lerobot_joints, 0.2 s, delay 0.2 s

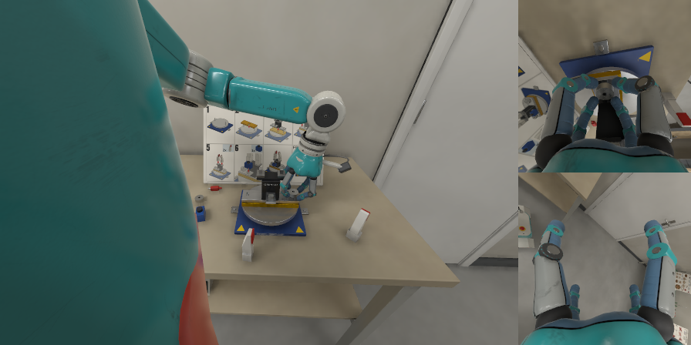R joints 1 63 43 135 -78 90 -101, 329 -370 432, 57 50 -66, 73 -67 13, 126, tips 0 -73 123, 72 0 123, 0 72 123, -72 0 123. L joints 36 55 -52 102 -118 93 -40, 384 341 77, -12 14 -98, 3 -99 -14, 32, tips 0 23 122, 21 0 122, 0 -22 123, -23 0 122. Torso joints 605. Base. Head 60 33. Camera 121 77 370, 42 72 -54, 86 -51 0
{"right_j1.pos": 1.2, "right_j2.pos": 63.4, "right_j3.pos": 42.7, "right_j4.pos": 134.5, "right_j5.pos": -78.4, "right_j6.pos": 90.3, "right_j7.pos": -101.3, "right_grip.pos": 100, "right_thumb_x.pos": 0.0, "right_thumb_y.pos": -72.6, "right_thumb_z.pos": 123.2, "right_index_x.pos": 72.4, "right_index_y.pos": 0.0, "right_index_z.pos": 123.3, "right_middle_x.pos": 0.0, "right_middle_y.pos": 72.4, "right_middle_z.pos": 123.3, "right_ring_x.pos": -72.4, "right_ring_y.pos": 0.0, "right_ring_z.pos": 123.3, "left_j1.pos": 35.8, "left_j2.pos": 54.9, "left_j3.pos": -52.1, "left_j4.pos": 102.2, "left_j5.pos": -118.5, "left_j6.pos": 93.5, "left_j7.pos": -40.0, "left_grip.pos": 25, "left_thumb_x.pos": 0.0, "left_thumb_y.pos": 22.9, "left_thumb_z.pos": 121.6, "left_index_x.pos": 21.4, "left_index_y.pos": 0.0, "left_index_z.pos": 122.0, "left_middle_x.pos": 0.0, "left_middle_y.pos": -22.0, "left_middle_z.pos": 122.8, "left_ring_x.pos": -22.5, "left_ring_y.pos": 0.0, "left_ring_z.pos": 122.5, "t1.pos": 605.2, "forward.pos": 0.0, "left.pos": 0.0, "turn_left.pos": 0.0, "pan.pos": 59.6, "tilt.pos": 32.9}

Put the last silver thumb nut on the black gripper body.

{"right_j1.pos": 1.2, "right_j2.pos": 63.4, "right_j3.pos": 42.7, "right_j4.pos": 134.5, "right_j5.pos": -78.4, "right_j6.pos": 90.3, "right_j7.pos": -101.3, "right_grip.pos": 100, "right_thumb_x.pos": 0.0, "right_thumb_y.pos": -72.5, "right_thumb_z.pos": 123.2, "right_index_x.pos": 72.3, "right_index_y.pos": 0.0, "right_index_z.pos": 123.3, "right_middle_x.pos": 0.0, "right_middle_y.pos": 72.3, "right_middle_z.pos": 123.3, "right_ring_x.pos": -72.3, "right_ring_y.pos": 0.0, "right_ring_z.pos": 123.3, "left_j1.pos": 35.8, "left_j2.pos": 54.9, "left_j3.pos": -52.2, "left_j4.pos": 102.2, "left_j5.pos": -118.5, "left_j6.pos": 93.4, "left_j7.pos": -40.2, "left_grip.pos": 34, "left_thumb_x.pos": 0.0, "left_thumb_y.pos": 27.8, "left_thumb_z.pos": 122.9, "left_index_x.pos": 27.9, "left_index_y.pos": 0.0, "left_index_z.pos": 123.2, "left_middle_x.pos": 0.0, "left_middle_y.pos": -28.0, "left_middle_z.pos": 122.8, "left_ring_x.pos": -28.9, "left_ring_y.pos": 0.0, "left_ring_z.pos": 123.0, "t1.pos": 605.2, "forward.pos": -0.1, "left.pos": 0.0, "turn_left.pos": 0.0, "pan.pos": 59.5, "tilt.pos": 32.9}
